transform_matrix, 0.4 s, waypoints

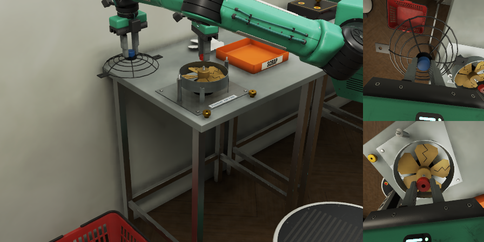R 560 194 139, -1 0 -100, 86 -51 0, 29. L 701 401 187, -1 0 -100, -22 -97 1, 27. Base. Camera -287 1439 789, 52 -68 -52, -80 -60 0
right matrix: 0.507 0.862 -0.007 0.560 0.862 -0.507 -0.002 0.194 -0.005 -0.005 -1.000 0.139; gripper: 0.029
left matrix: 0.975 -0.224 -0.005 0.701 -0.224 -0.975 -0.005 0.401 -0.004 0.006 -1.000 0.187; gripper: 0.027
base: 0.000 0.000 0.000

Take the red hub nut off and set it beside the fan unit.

right matrix: 0.707 0.707 -0.007 0.501 0.707 -0.708 -0.002 0.207 -0.006 -0.004 -1.000 0.153; gripper: 0.000
left matrix: 0.975 -0.224 -0.006 0.701 -0.224 -0.975 -0.004 0.401 -0.005 0.005 -1.000 0.188; gripper: 0.000
